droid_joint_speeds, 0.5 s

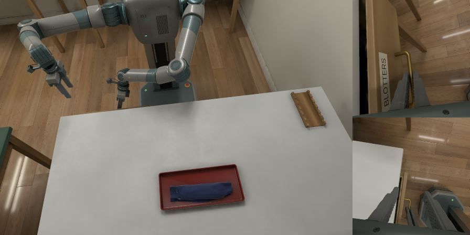R joints 107 80 -91 113 -81 103 -56, 466 -501 1021, 0 0 -100, -100 0 0, 61. L joints 78 -15 -110 95 47 -65 30, 451 -305 757, 32 -36 -87, -94 0 -35, 10. Torso joints 658. Base. Camera 1255 46 1934, -51 1 -86, 11 99 -6

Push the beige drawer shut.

[0.00, 0.00, 0.00, 0.00, 0.00, 0.00, 0.00, 0.53, 0.02, 0.01, -0.01, -0.07, 0.01, 0.06, -0.05, 1.00, 0.002, 0.000, 0.000, 0.000]
